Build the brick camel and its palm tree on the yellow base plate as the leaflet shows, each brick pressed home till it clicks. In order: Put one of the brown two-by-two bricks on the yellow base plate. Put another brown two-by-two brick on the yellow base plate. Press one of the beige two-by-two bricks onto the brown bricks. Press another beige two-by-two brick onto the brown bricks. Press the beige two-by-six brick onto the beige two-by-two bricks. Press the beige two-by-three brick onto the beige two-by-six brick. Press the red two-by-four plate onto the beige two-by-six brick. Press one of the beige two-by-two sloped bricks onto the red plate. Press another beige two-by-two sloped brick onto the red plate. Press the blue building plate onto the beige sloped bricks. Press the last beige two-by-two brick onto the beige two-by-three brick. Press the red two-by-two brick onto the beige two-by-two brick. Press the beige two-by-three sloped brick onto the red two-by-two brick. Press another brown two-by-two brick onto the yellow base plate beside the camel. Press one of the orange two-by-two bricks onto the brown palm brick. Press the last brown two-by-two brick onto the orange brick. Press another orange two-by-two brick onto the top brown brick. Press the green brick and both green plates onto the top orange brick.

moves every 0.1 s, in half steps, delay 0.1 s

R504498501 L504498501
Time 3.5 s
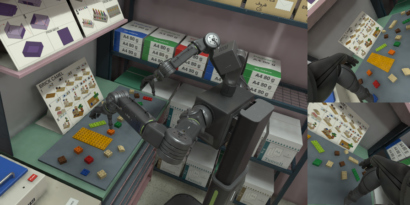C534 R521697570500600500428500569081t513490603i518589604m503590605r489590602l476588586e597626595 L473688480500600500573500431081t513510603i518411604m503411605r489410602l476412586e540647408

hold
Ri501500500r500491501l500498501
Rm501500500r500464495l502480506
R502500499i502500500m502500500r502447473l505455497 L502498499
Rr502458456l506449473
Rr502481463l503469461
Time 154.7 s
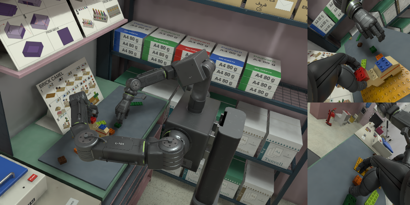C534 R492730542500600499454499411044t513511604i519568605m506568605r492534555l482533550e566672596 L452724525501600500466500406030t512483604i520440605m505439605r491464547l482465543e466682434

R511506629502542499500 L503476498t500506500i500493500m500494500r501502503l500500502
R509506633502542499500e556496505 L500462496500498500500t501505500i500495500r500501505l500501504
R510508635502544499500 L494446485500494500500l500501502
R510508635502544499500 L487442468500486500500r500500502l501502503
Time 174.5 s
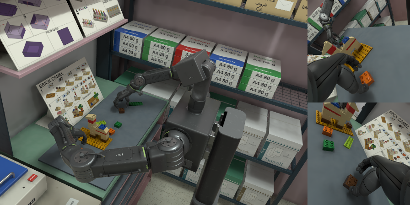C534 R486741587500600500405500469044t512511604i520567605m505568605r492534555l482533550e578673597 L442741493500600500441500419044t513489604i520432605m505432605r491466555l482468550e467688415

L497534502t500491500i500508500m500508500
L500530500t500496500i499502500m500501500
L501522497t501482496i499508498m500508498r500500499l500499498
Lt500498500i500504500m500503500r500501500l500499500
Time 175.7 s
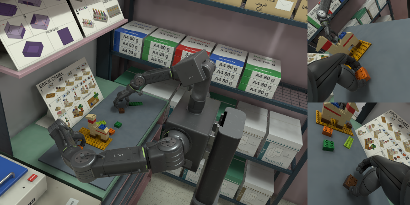C534 R486741586500600500405500469044t512511604i520567605m505568605r492534555l482533550e578673597 L441745495500600500443500418025t513478604i519440605m505440604r492467552l482467547e467690418

L476448583500478500500t504470488i499516496m500515495r500500498
L468452601501472502500t503473489i499515496m500513495r500500498l501499498
L468466606501472502500t502476491i499513497m499512496r500499498e507474609
L471480595501474502500t502478493i499512497m499511497l500499498
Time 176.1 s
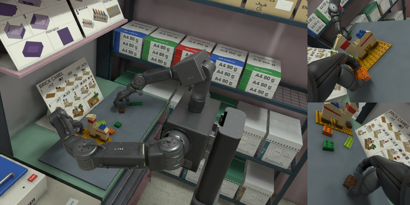C534 R486741587500600500405500469044t512511604i520567605m505568605r492534555l482533550e578673597 L436738509501600500453500412026t513478604i519440605m505439605r492467550l482466545e467688428

L480502566501480502500t502479493m500510497
L490518535t502480494i499511498r500499499
L497520511m500509497l500499499
Lt502479493m499510497r500499499
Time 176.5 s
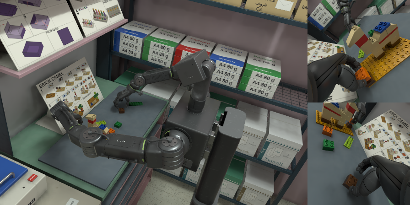C534 R486741587500600500405500469044t512511604i520567605m505568605r492534555l482533550e578672597 L433738520501600500463500407026t513479604i519440605m506440605r492466548l482465543e469686442

L501504497i499511497
Lr500499499
Lt502477492i499513496m500511496
Lt502475491m500512496r500499499
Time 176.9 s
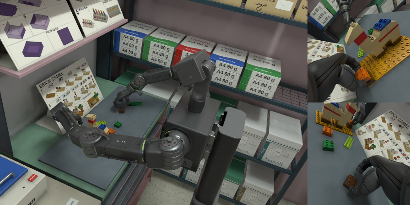C534 R486741587500600500405500469044t512511604i520567605m505568605r492534555l482533550e578672597 L433739520500600500463500407026t513478604i519440605m505440605r492465547l482465543e469687443

L502500496t502473490i499514496
L502502495m499513495
hold
L502502495t503473490
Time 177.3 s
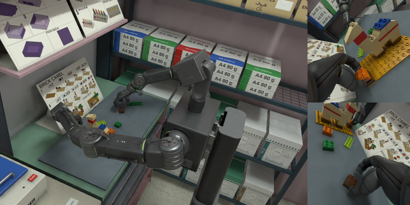C534 R486741587500600500405500469044t512511604i520567605m505568605r492534555l482533550e578672597 L433740520500600500463500407026t512478604i519440605m505440605r492464547l482465542e469687443

L502504496m500512496
L502506496t503474490
L502508496
L502512496
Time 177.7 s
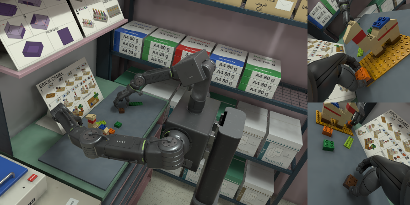C534 R486741587500600500405500469044t512511604i520567605m505568605r492534555l482533550e578672597 L433741520500600500463500407026t513478604i519440605m505440605r492464547l482465542e469687443

L502516496t502475491i499513497
L502520496
L501522497
L501518497
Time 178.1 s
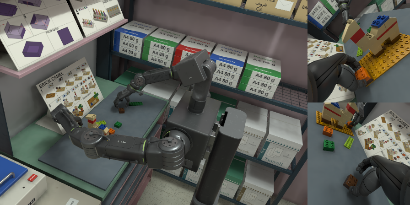C534 R486741586500600500405500469044t512511604i520567605m505568605r492534555l482533550e578672597 L433742520500600501463501407026t513478604i520440605m505440604r492464547l482465542e470688444

hold
hold
hold
R499516503 L502510496t501487497i499507499m500506499
R500530504t500503501i500498501m500497500 L502506496t499500500i500501500m500501500
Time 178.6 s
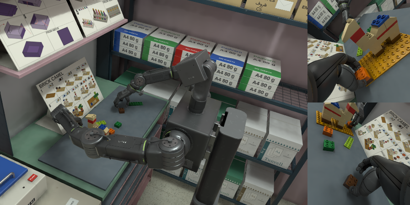C534 R487741586500600500405500469044t512511604i520567605m505568605r492534555l482533550e578673597 L433742520500600501463501407026t513478604i520440605m505440604r492464547l482465542e470688444

R500536504t500508501i500492501m500491500 L502504496t500501500i500499500m500499500
R501532502t500505500i500498500m500498499 L502498496t500501500i500498500m500498500
R502520499t501519496i499490498m500491497r500500498l500500499 L502492496t500501500i500498500m500498500
R502510496501500502500t500503500i500495500m500496500r500500501l500499500 L502486496t500502500i500497500m500498500
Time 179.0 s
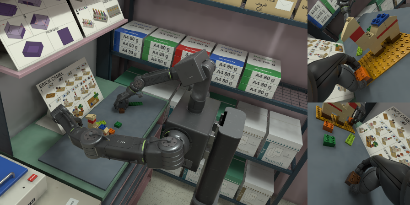C534 R486746588500600499405500469033t513517605i520562606m505562605r492534555l482533550e577674597 L432743520500600500463500407030t512481604i520438605m505438605r492464547l482465542e470688444

R502504496t500499500i501500500m500501501r500500501 L502478496t500509500i500494500m500493500r500501503l500501503
Rt502516495i500492498m499494498r500500499l500500499 L502466495t500508500i500495500m500495500l500501502
Rt504533486i498484495m499486494l501500498 L498454480i500498500m500498500r500502506l501502505
Rt505540480i497479493m499480492r500500497 L491444459r500501503l500501502
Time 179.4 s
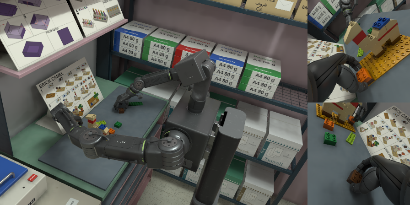C534 R486748588500600500405500469027t513521604i520560605m505561604r492534555l482533549e576675597 L432739519500600500463500407043t512488604i520432605m505432605r492465549l482466545e469686442

R497488495l501501498 L483444429l501502503e481470437
R491476492502502499500t505539479i498477492m500479491r500500498l501500498 L475452404r500500502l500501502
R471462477502506499500t505537481i499478493m500481492r500500498l500500498 L470462386
R450454464500512500500t504533485i499481494m499483493r500500498l500500498e457478497 L468472378l500500501
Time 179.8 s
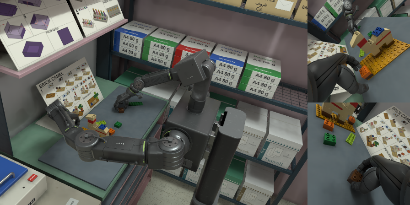C534 R485746587500600500405500469025t513522604i519560605m506560604r492533552l483533547e575674597 L429730508499600500463500407044t512489604i520433605m505433605r492466553l482468548e466682428

R428450447500518500500t503529488i499484496m499486495r500500498l500500498e434474494 L466480375r500500502l500500501
R413446437500522500500t502525491i499486497m500488496r500500498e416470486 L465488377e499486429
R406446427501524502500t502523492i499487497m500489496r500501498l500501498e408470479 L468496387e502484439
R405444423501526502500t502520494i499488497m500490497l500501499e404470472 L472504403e502488455
